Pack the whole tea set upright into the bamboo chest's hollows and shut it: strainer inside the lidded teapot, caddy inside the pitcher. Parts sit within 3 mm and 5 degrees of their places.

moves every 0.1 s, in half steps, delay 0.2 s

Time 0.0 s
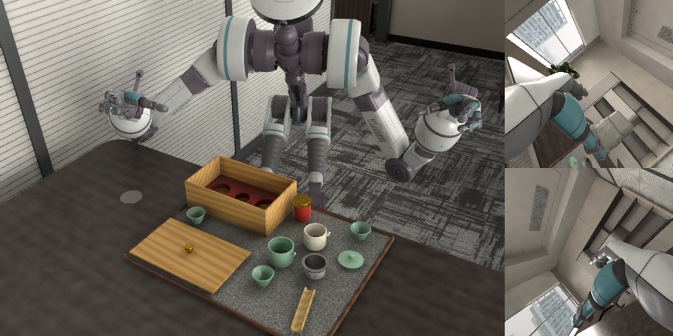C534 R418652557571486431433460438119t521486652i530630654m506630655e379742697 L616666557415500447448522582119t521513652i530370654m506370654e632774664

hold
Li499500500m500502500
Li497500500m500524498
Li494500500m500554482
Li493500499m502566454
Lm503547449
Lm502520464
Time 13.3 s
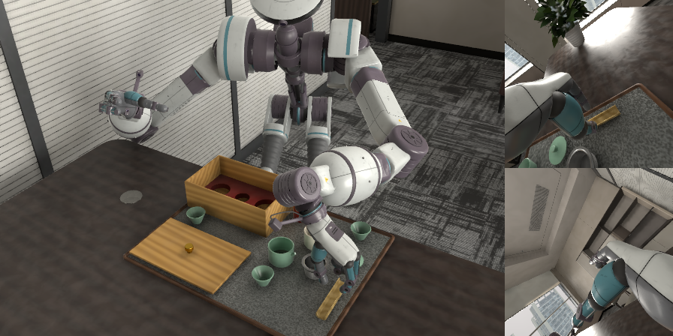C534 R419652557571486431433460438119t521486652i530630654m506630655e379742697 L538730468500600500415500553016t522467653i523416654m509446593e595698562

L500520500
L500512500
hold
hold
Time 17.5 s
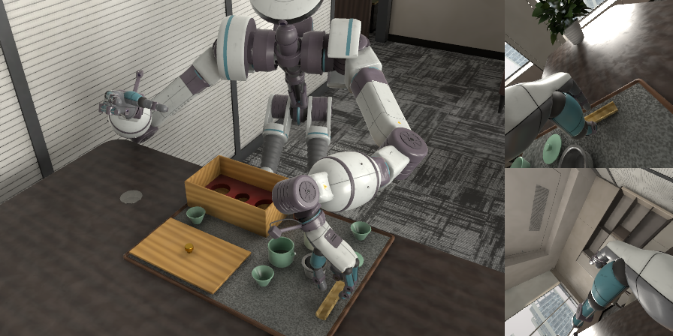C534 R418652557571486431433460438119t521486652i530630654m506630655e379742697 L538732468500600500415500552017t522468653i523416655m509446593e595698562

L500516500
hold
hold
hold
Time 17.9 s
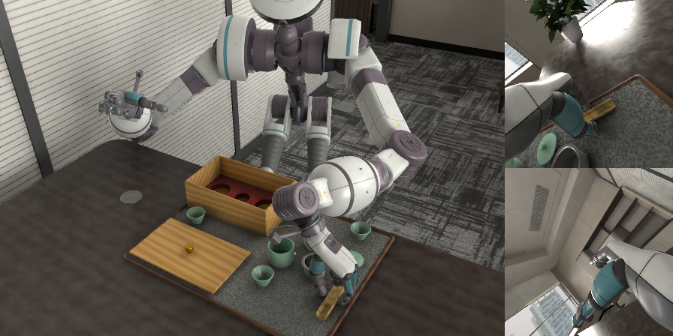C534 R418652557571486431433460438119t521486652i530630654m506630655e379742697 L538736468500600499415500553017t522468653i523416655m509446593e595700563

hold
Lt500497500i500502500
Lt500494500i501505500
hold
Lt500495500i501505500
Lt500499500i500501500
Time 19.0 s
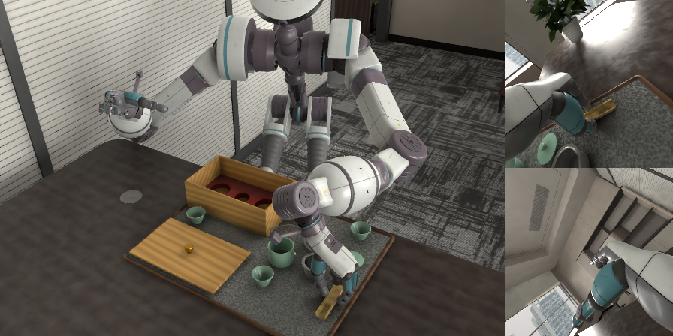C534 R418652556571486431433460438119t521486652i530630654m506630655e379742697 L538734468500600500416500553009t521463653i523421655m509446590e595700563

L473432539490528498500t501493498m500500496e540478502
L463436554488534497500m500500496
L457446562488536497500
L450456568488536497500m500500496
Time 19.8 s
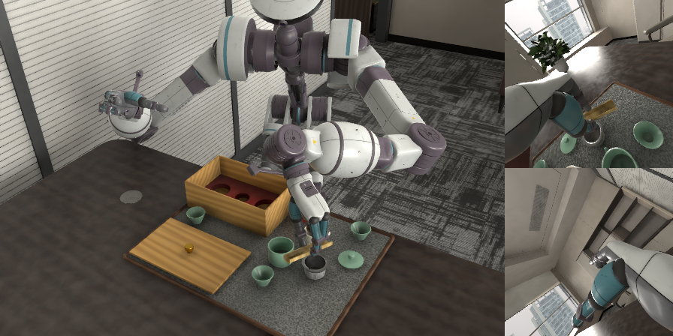C534 R418652557571486431433460438119t521486652i530630654m506630655e379742697 L523712489501598483446515583009t521463653i523421655m509446581e608696564

L445478577489536500500e513500505
L444482579488536497500e511500505
L446482577488536497500e507500503
L446486577488536497500e506500502
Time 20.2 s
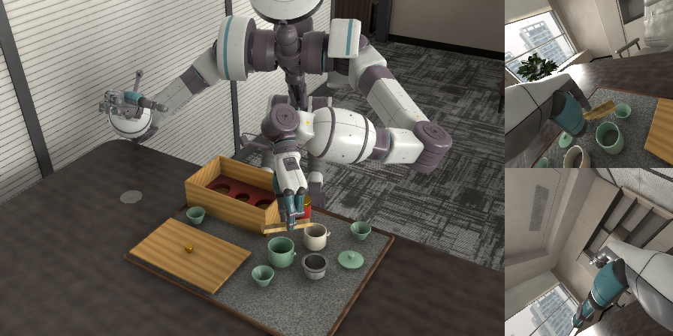C534 R418652557571486431433460438119t521486652i530630654m506630655e379742697 L510706507496596472473526593010t521463653i523421655m509445579e613695566

L446488577488536497500e502502501
L445490577490536498500
L445492577490536498500e498502499
L445494577487536499500e498498499
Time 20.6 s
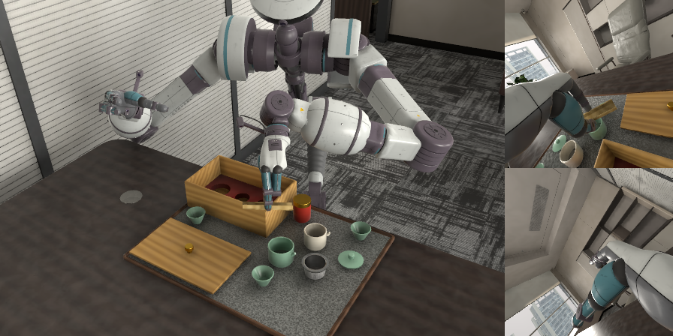C534 R418652557571486431433460438119t521486652i530630654m506630655e379742697 L498703524490593465499535594010t521463653i523421655m509445579e613695566

L446498579487536499500e496502498
L446504579488536497500e492508499
L445508575488536497500e489510500
L447516571490536498500e491512501
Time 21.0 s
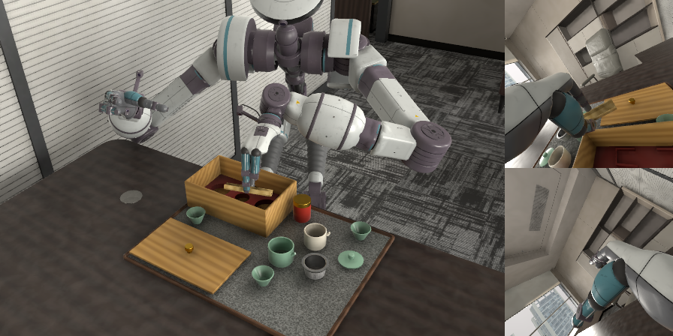C534 R418652557571486431433460438119t521486652i530630654m506630655e379742697 L486702541482590460524544587010t521463653i523421655m509445579e611696565

L454524565490534498500e495516502
L468530545492526499500e504520506
L482530523496518500500e511518509
L492520508
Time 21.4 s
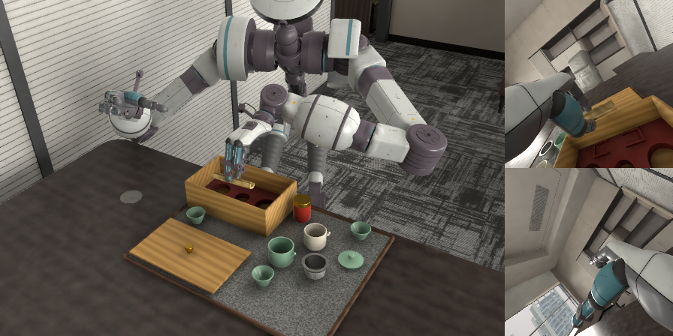C534 R418652557571486431433460438119t521486652i530630654m506630655e379742697 L477706553476587458543549576010t521463653i523421655m509445579e610697565

hold
hold
L500502500
L506520502498500506500
L509542504498500510500
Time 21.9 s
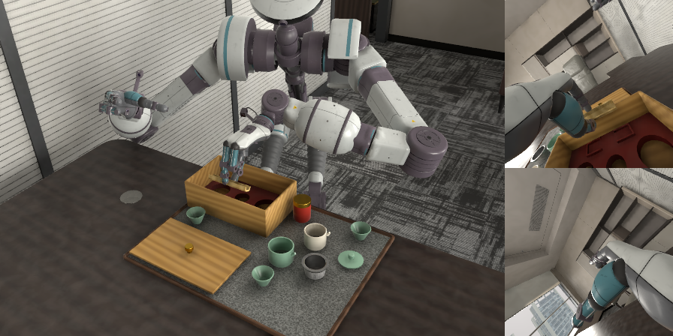C534 R418652557571486431433460438119t521486652i530630654m506630655e379742697 L475709555473587458547550573010t521463653i523421655m509445579e611700566

L510558502e521542524
L504560502e512534518
L500552500e507526514
L498540499e504520510
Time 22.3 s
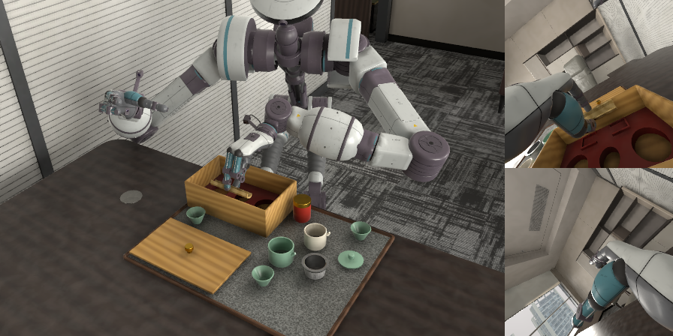C534 R419652557571486431433460438119t521486652i530630654m506630655e379742697 L477719556469585457545552573010t521463653i523421655m509445579e616708571

L500528500t502493499m500499499e503514508
L500522500e502512505
L500512500e500508504
L500504500e499502502
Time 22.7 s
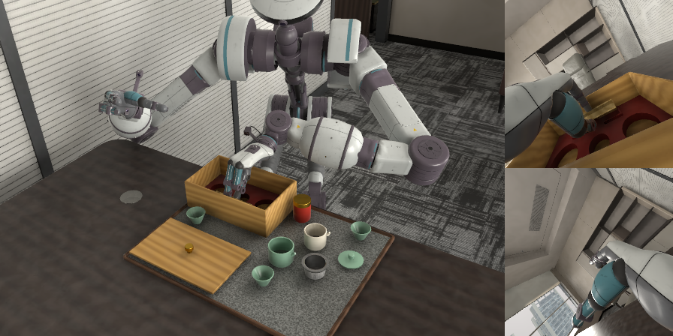C534 R418652557571486431433460438119t521486652i530630654m506630655e379742697 L476727556469585457545553572010t522463653i523421655m509444579e617712572

hold
hold
Lt500496499i500504499
Lt499500500i500501500
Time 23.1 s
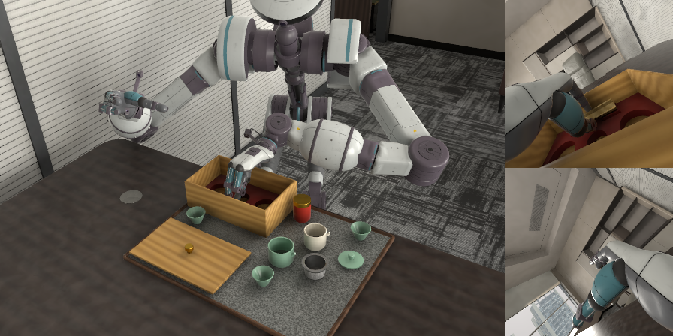C534 R418652557571486431433460438119t521486652i530630654m506630655e379742697 L476728556469585457545552572010t522463653i523421655m509444579e617712572

Lt500501500i500499500
hold
Lt500501500i500499500
Lt500502500i500499500
Lt501505500i500496500
Lt501506500
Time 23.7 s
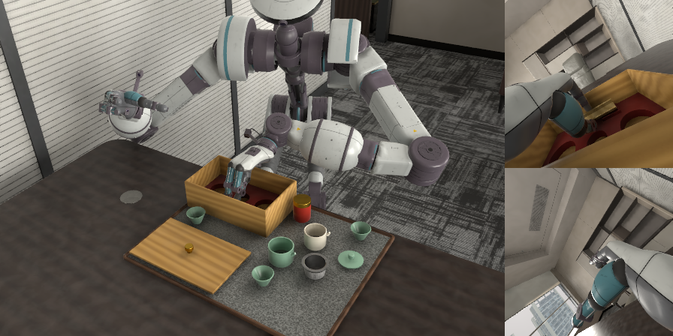C534 R418652557571486431433460438119t521486652i530630654m506630655e379742697 L476728556469585457545552572012t522464653i523419655m509444579e617712572

hold
Lt500505500
L502502501495500502500
L503502503488500504500t500505501
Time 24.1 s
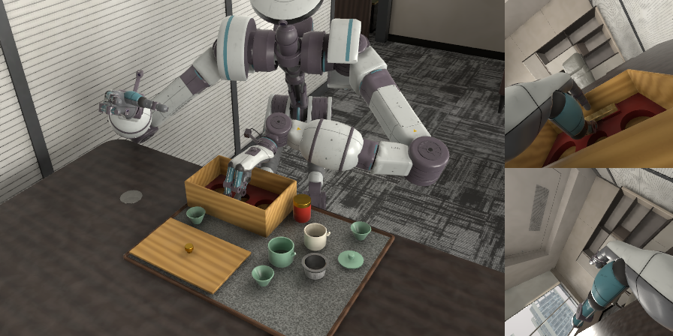C534 R418652557571486431433460438119t521486652i530630654m506630655e379742697 L476727556469585457545553572017t522467653i523415655m509444579e617712572

L502500505486500503500
L502500505488500504500
L501502503490502503500t499504501
L498504495
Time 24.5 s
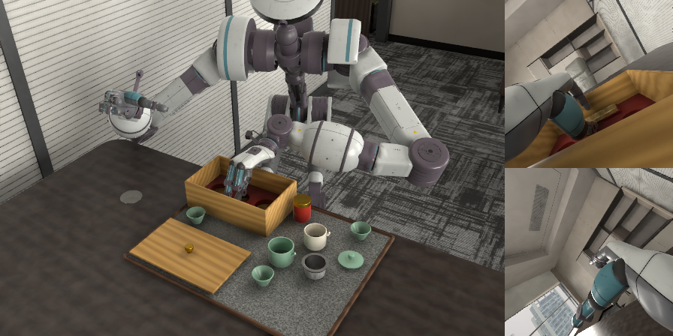C534 R418652557571486431433460438119t521486652i530630654m506630655e379742697 L477727556467581451544559568019t523469653i523415655m509444579e618715574

L494504489497500501500t499503501e497496497
L493504486
L494504489
hold
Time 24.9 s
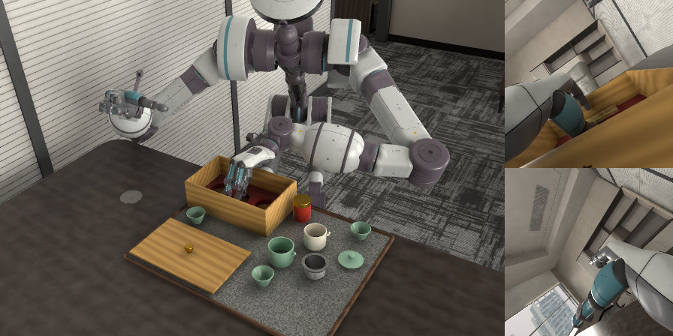C534 R419652557571486431433460438119t521486652i530630654m506630655e379742697 L476726556466579448543562566019t522469654i523415655m509444579e618714574

L500496500503500499500t499502500
L505478509506500496500i499498500
L506456511515500491500t499499500
L504438506524500484500t500497500m500501505e477432467
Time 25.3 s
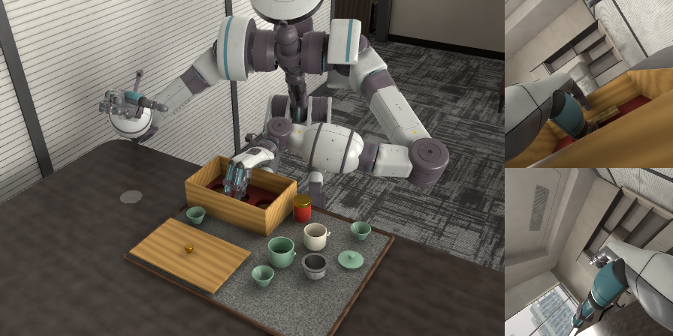C534 R419652557571486431433460438119t521486652i530630654m506630655e379742697 L476726555466579449544561566020t522470654i523416655m509444579e617714573

L499438502525500482500i500501500m500502509e474426463
L498450499521500487500m500502509e477442473
L498472499514500493500m500500507
L501486498506500496500m500499505
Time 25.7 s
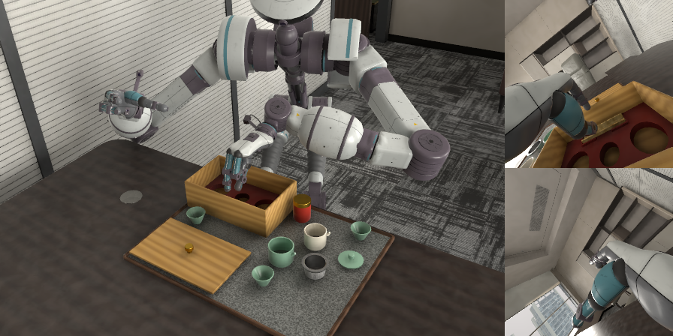C534 R418652557571486431433460438119t521486652i530630654m506630655e379742697 L477714557475589462549545574017t522468654i522415655m509446585e612700567

Lt500499499m500500503
Lm499500503
hold
L503490499t500503500i500498500
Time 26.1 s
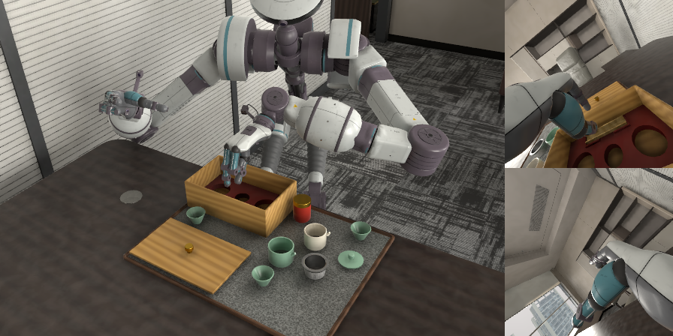C534 R419652557571486431433460438119t521486652i530630654m506630655e379742697 L477712557477591466550541576017t522468654i523416655m509446591e612698566

L510470497499504497500t499507500i499495499
L533460488499508493500t500509500i499492499
L564464477497514486500t500511500i499489500e579448518
L589476467498520484500t500511500i499489500e610448537
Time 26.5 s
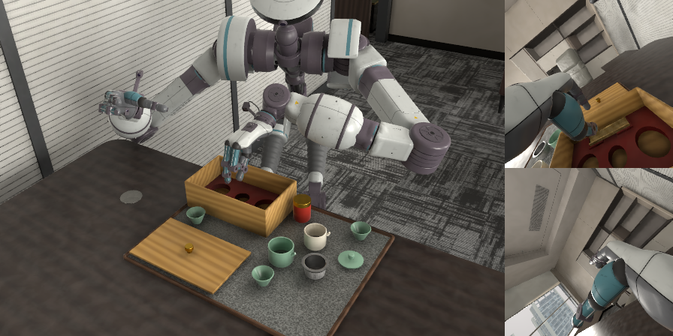C534 R418652557571486431433460438119t521486652i530630654m506630655e379742697 L480707556479592466553540574024t521473653i522411654m508446593e615694566

L599486465498522484500t500510500i500490500e619456551
L600496463499522482500i500494500e616464559
L600498463497520481500i500497500e610464563
L600502463497520481500e598468566
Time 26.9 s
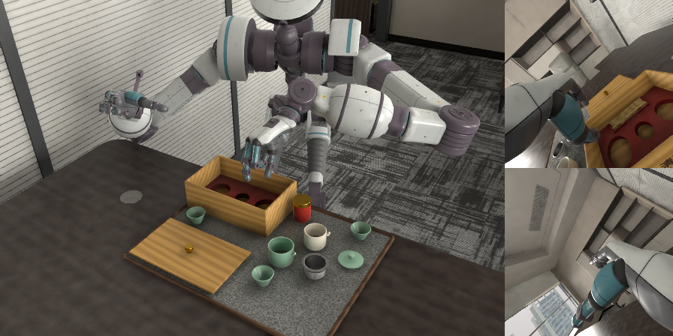C534 R419652557571486431433459438119t521486652i530630654m506630655e379742697 L500703549486593466569534564043t521485653i522399655m508446593e639684575

L600504463498520484500e590472570
L600506463498520484500e580474570
L599512465499522482500e572480566
L597514464499522482500e564478565
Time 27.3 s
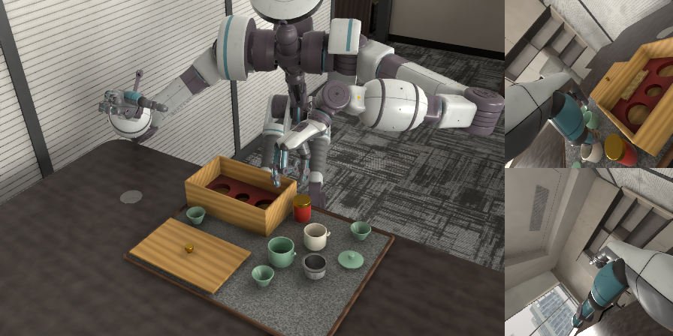C534 R418652557571486431433460438119t521486652i530630654m506630655e379742697 L522704541493594465582525552044t522486653i522398655m508446593e659678590

L597516464499520482500
L597516464497520481500
L596524466497520481500
L592530466497520481500
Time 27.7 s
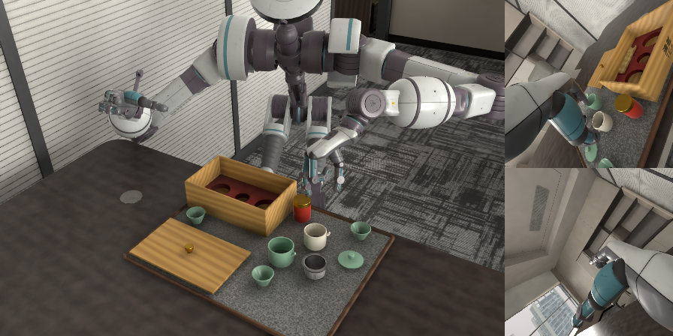C534 R418652557571486431433460438119t521486652i530630654m506630655e379742697 L543707533500593464592514537044t522486653i522398655m508446593e671675603

L586536469499518482500
L569538474500516485500
L544538483498512488500
L520530493499506493500
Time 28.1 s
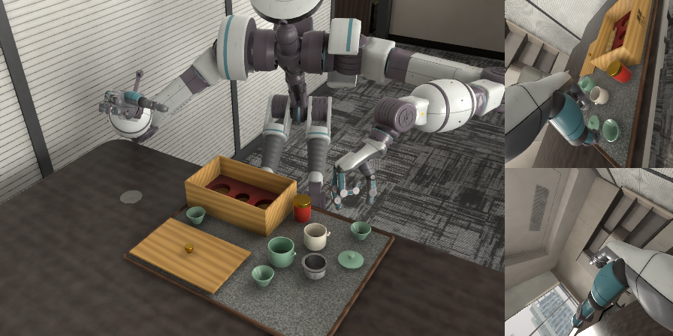C534 R419652557571486431433460438119t521486652i530630654m506630655e379742697 L562714527506592462597503524044t522486653i522398655m508446593e677675612

L505514498
hold
L500498500
hold
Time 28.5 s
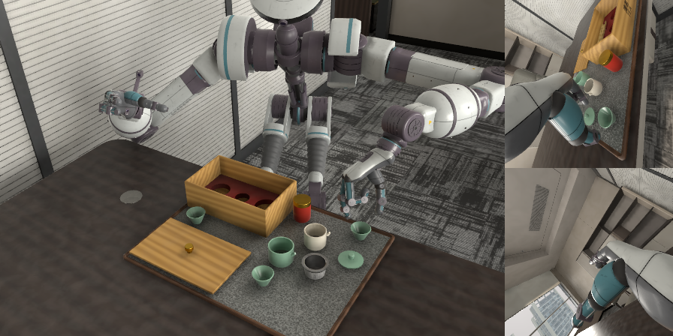C534 R418652557571486431433460438119t521486652i530630654m506630655e379742697 L565718525508592461598501521044t522486653i522398655m508446593e678675613

hold
L497518501e502496501
L495538502
L497550501
L498552499
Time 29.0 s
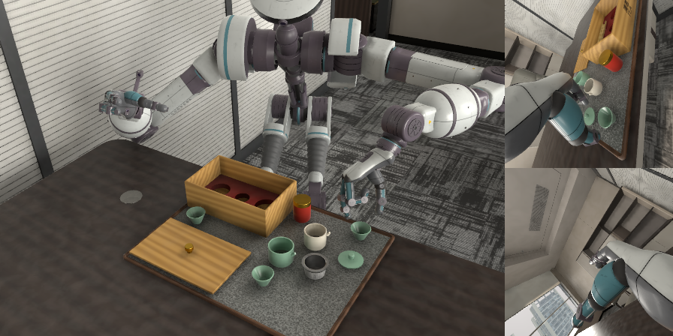C534 R418652557571486431433460438119t521486652i530630654m506630655e379742697 L564721526508592461598500521044t522486653i522398655m508446593e678675613

L500544500
L499528502
L499514502
L500504500
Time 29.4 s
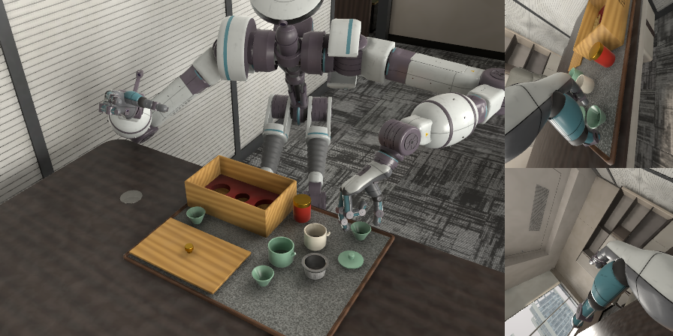C534 R419652557571486431433460438119t521486652i530630654m506630655e379742697 L564731526508592461598500521044t522486653i522398655m508446593e678678613

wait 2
Lt500497500i500502500
Lt500494500i500505500
hold
Lt500496500i500505500
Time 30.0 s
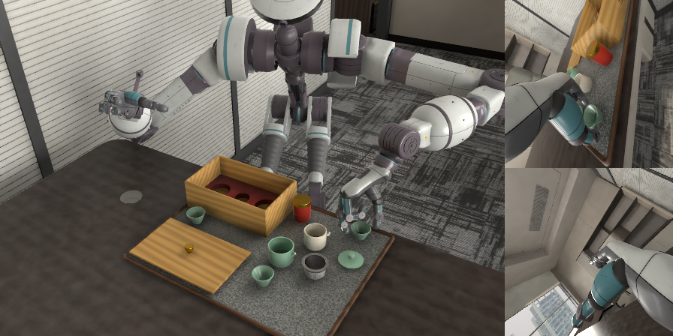C534 R418652557571486431433460438119t521486652i530630654m506630655e379742697 L564732526508592461598501521041t521484653i522400655m508446593e678678613

Lt500496500i500505500
Li500505500
Lt500497500i500505500
Lt500501500i500501500
Lt500497500i500504500m501500498
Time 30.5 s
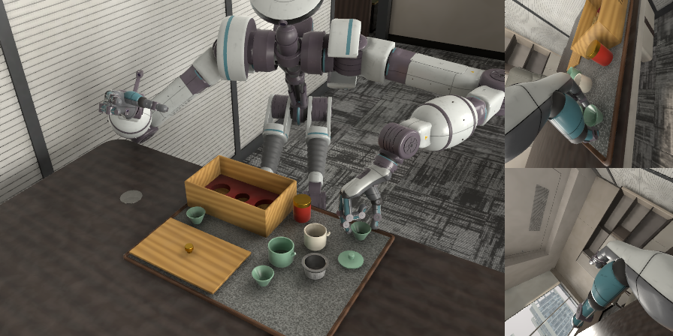C534 R418652557571486431433460438119t521486652i530630654m506630655e379742697 L564732526508592461598501521033t521479653i522406655m508446593e678678613

Lt500495499i500505499m501501496
L500498500500502500500t501493499i501506499
L499478502i501506499m500500496
L494454504500504500500m500500496
L475436513500510500500t500494500m500500496
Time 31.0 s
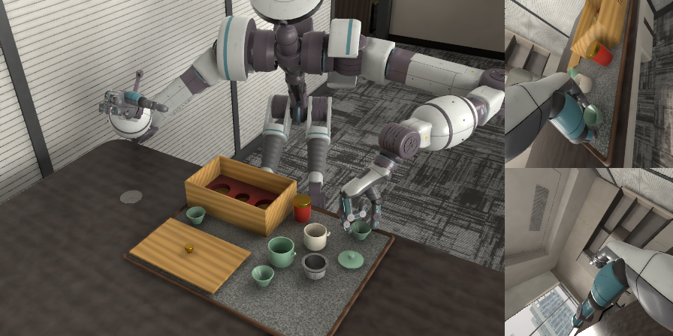C534 R418652557571486431433460438119t521486652i530630654m506630655e379742697 L564730526507592461598501520031t522478653i522407654m509447589e678678613

L453428524500516500500m500500496
L432432533501518498500e474484459
L419440540501518498500m500499497e465484449
L410452545500518500500e463490448
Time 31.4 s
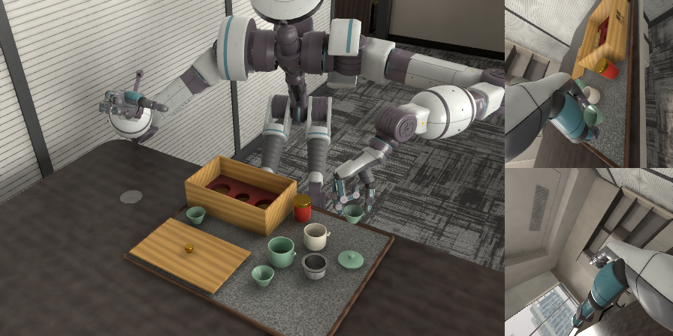C534 R419652557571486431433460438119t521486652i530630654m506630655e379742697 L555716531504592460599500510031t522478653i522407654m509446583e675675608

L407460546502518501500e455494442
L407464546502520501500e451494441
L405470547500520500500e443496438
L404474549500520500500e441494439
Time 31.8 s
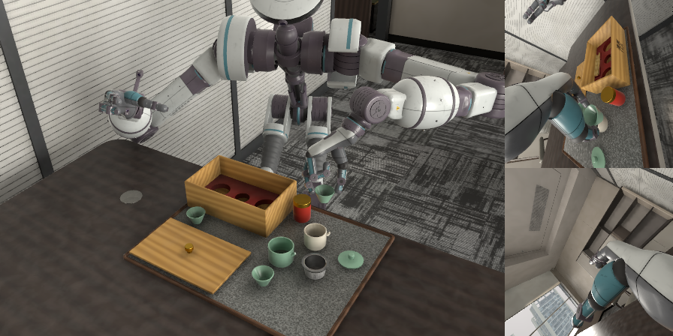C534 R419652557571486431433460438119t521486652i530630654m506630655e379742697 L535706540498592460600500496032t522478653i522407654m509445582e665673596

L402478548502520501500e435494438
L401482550501518503500e427496440
L401486550499518502500e425496441
L401492550500520500500e422496442
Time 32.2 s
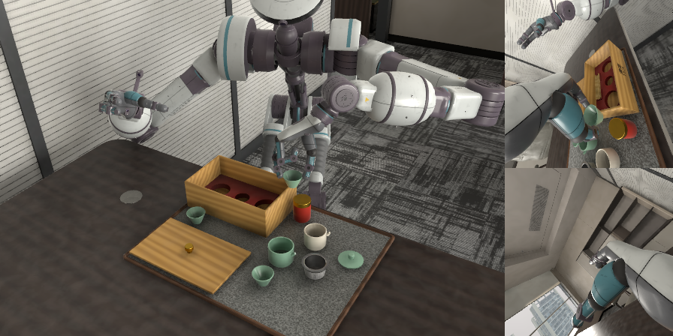C534 R418652557571486431433460438119t521486652i530630654m506630655e379742697 L513701551493592461598500482032t522478653i522407654m509445582e651672582

L401498550500520500500e414496445
L405506547501518503500
L413514544501518503500
L437524532499514502500
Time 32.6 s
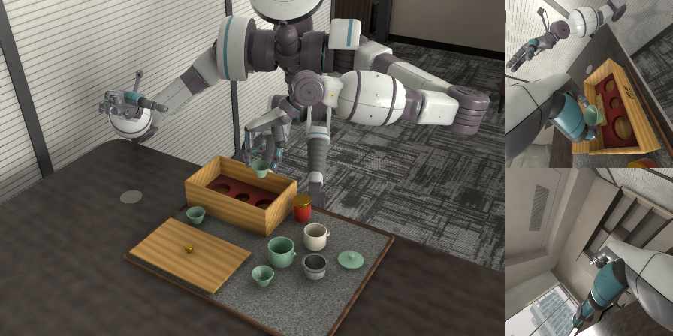C534 R418652557571486431433460438119t521486652i530630654m506630655e379742697 L492701562487592462595500468032t522478653i522407654m509445582e632671571

L462528519499510502500
L486518507
L497506501
hold
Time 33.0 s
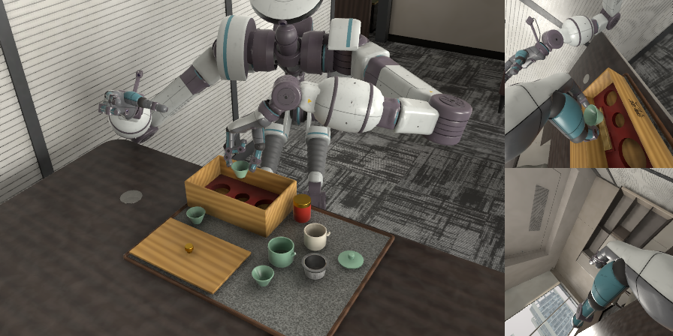C534 R418652557571486431433460438119t521486652i530630654m506630655e379742697 L482706567484592463592500461032t522478653i522407654m509445582e623675567

hold
L500520500499500497500
L500544500e496510500
L500562500499500497500
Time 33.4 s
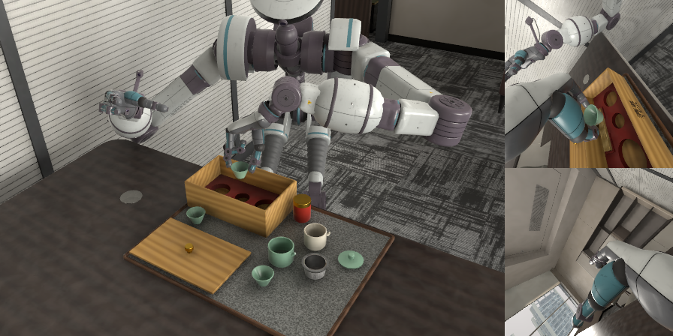C534 R418652557571486431433460438119t521486652i530630654m506630655e379742697 L482707567484592463592500461032t522478653i522407654m509445582e623676567

L500568500
L500566500
L502556501
L500542500
